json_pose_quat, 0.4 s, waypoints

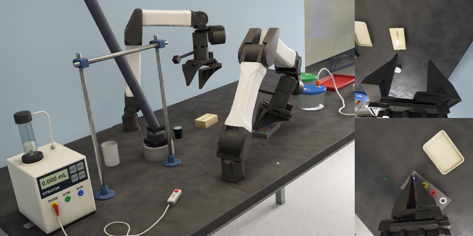R 320 -128 36, -44 16 -88, 35 94 0, 7. L 286 165 150, -3 1 -100, -3 100 1, 75. Camera -646 -1149 573, 51 80 -32, 82 -57 -11
{"right": {"position": [0.320, -0.128, 0.036], "rotation": [0.240, -0.173, -0.954, -0.041], "gripper": 0.007}, "left": {"position": [0.286, 0.165, 0.150], "rotation": [0.017, 0.014, -1.000, -0.003], "gripper": 0.075}}

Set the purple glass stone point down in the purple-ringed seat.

{"right": {"position": [0.319, -0.128, 0.032], "rotation": [0.238, -0.173, -0.955, -0.043], "gripper": 0.002}, "left": {"position": [0.286, 0.164, 0.150], "rotation": [0.019, 0.014, -1.000, -0.005]}}
